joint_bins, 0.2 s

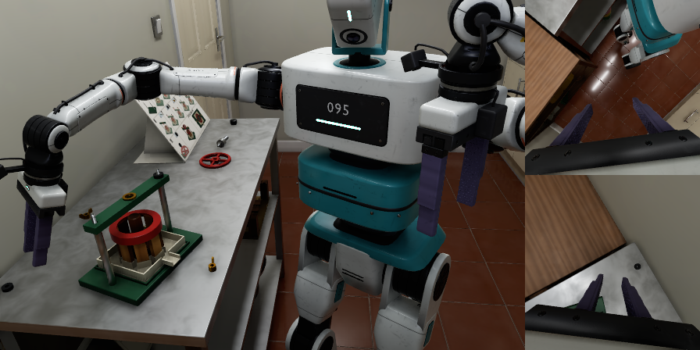R joints 104 51 -108 74 84 -73 31, 619 -428 127, 30 -17 -94, -14 -98 13, 44. L joints 120 64 -77 123 125 -114 -32, 295 266 303, 0 0 -100, -98 18 0, 94. Torso joints 383. Base. Camera 837 409 641, -66 -59 -46, -64 77 -7

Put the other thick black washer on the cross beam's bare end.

114 131 130 110 122 148 135 87 128 128 128 128 128 128 128 187 128 128 128 128
